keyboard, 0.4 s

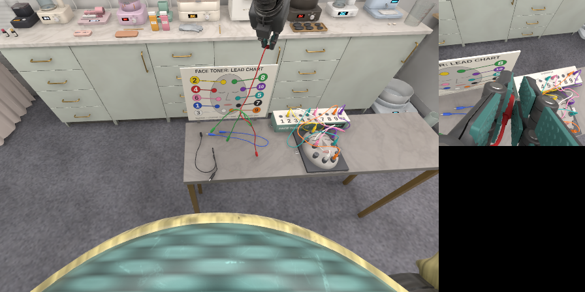R 146 292 608, 26 77 58, 91 0 -41, 11. Base. Camera 809, 0 80 60, 100 0 0

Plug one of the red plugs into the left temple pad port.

> a13 r68 s4 q7 x9
